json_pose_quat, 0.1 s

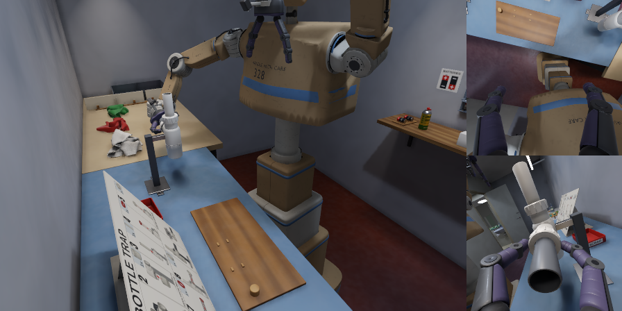R 391 -273 191, 24 97 0, 89 -22 -40, 49, tips 0 -32 146, 0 34 146. L 254 125 472, 0 0 -100, 0 -100 0, 126, tips 0 75 146, 0 -74 147. Base. Camera 844 704 592, -55 -70 -46, -77 63 -3
{"right": {"position": [0.391, -0.273, 0.191], "rotation": [0.540, -0.634, -0.311, -0.458], "gripper": 0.049, "thumb": [0.000, -0.032, 0.146], "index": [0.000, 0.034, 0.146]}, "left": {"position": [0.254, 0.125, 0.472], "rotation": [0.000, -1.000, 0.000, 0.001], "gripper": 0.126, "thumb": [0.000, 0.075, 0.146], "index": [0.000, -0.074, 0.147]}, "base": [0.000, 0.000, 0.000]}

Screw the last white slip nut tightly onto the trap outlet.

{"right": {"position": [0.393, -0.265, 0.192], "rotation": [0.520, -0.620, -0.338, -0.480], "gripper": 0.035, "thumb": [0.000, -0.012, 0.140], "index": [0.000, 0.003, 0.137]}, "left": {"position": [0.254, 0.125, 0.471]}}
